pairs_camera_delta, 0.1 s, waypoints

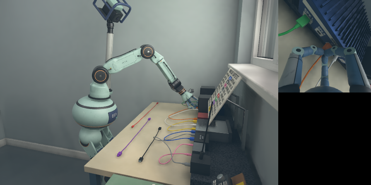R 449 120 1490, 65 76 -8, -5 -6 -100, 3, tips 0 -11 132, 6 3 129, -9 6 132. Base. Camera 487, -3 -98 -21

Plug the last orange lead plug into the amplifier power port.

position x=+0 y=+0 z=+0 rotation rx=-0.3 ry=-0.3 rz=+0.1 grip=+11 thumb thumb_x=+0 thumb_y=-5 thumb_z=+1 index index_x=+7 index_y=+5 index_z=+3 middle middle_x=-4 middle_y=+2 middle_z=+0
